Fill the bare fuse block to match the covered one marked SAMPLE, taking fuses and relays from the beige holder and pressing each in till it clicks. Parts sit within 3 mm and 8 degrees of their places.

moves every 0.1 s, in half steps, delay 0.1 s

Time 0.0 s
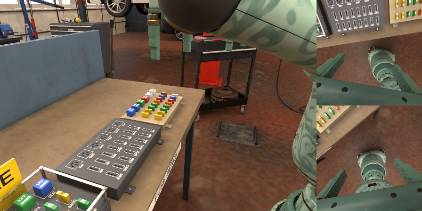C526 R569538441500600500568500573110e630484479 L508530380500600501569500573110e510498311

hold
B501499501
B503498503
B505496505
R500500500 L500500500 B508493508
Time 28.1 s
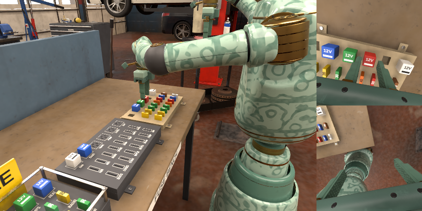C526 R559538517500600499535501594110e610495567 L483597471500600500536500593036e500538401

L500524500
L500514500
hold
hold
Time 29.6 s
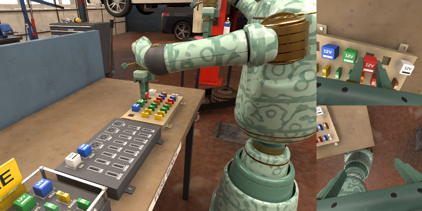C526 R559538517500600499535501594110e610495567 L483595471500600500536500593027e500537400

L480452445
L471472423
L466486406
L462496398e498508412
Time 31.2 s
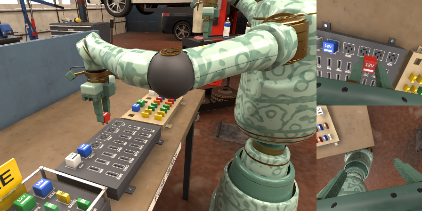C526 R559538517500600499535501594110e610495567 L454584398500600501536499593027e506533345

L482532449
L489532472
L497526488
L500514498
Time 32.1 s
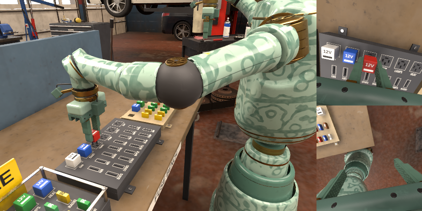C526 R559538517500600499535501594110e610495567 L449592383500600500536500593027e509536342

L502512500
L500516500
L500520500
L502522500
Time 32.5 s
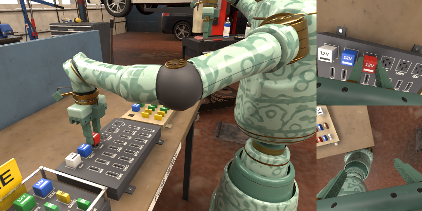C526 R559538517500600499535501594110e610495567 L449595383500600500536500593027e509537342

L502524500
L502524500
L502524500
L502514500
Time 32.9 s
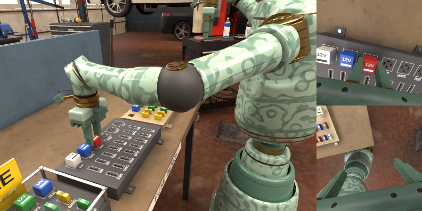C526 R560538517500600499535501594110e610495567 L449597383499600500536500593027e509538342

L502504500
L502500500
L502498500
hold
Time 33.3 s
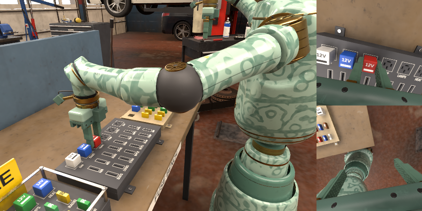C526 R559538517501600499535501594110e610495567 L449597383500600500536500593027e509538342

hold
L502498500500500500510
L502498500500500500509
hold
L500498500
L500484500
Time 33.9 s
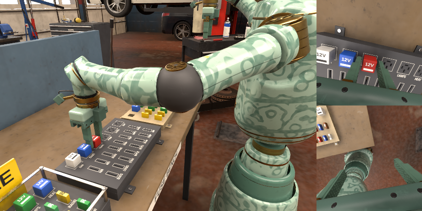C526 R559538517500600499535501594110e610495567 L449597383500600500536500593036e509538342

L500468502
L504456508
L507454518
L516462543
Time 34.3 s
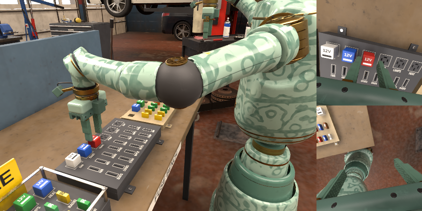C526 R559538517500600499535501594110e610495567 L449590384500600500536500593036e509536342

L527476569
L534488588
L536496594
L538498598
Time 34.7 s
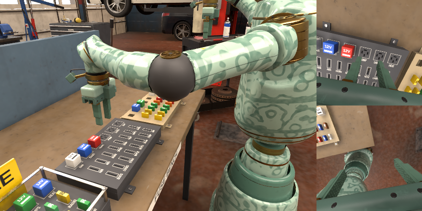C526 R559538517501600499535501594110e610495567 L455586399500600500536500593036e506534346

L538498598
L538500598
L538498600
L538498598
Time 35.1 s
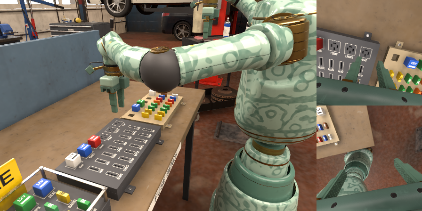C526 R559538517501600499535500594110e610495567 L463586421500600500536500593036e501534357

L538498598
L538500598
L538500598
L538500598
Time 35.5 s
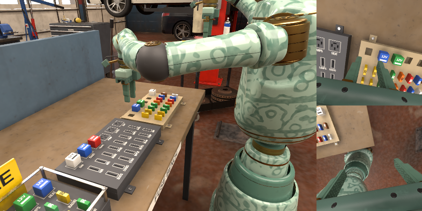C526 R559538517501600499535500594110e610495567 L472586442500600500536500593036e498533372

L538498598
L538496598
L538498598
L538500598
